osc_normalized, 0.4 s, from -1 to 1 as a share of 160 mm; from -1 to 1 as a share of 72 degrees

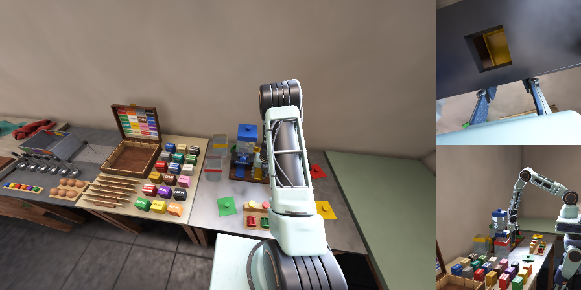R 500 -28 47, 1 0 -100, 1 -100 0, 55. Base. Camera -2 147 832, 67 10 -74, 15 -99 0

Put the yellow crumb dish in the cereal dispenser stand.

[0.000, 0.002, -0.004, 0.000, 0.000, 0.000, 0.04, 0.000, 0.000, 0.000]
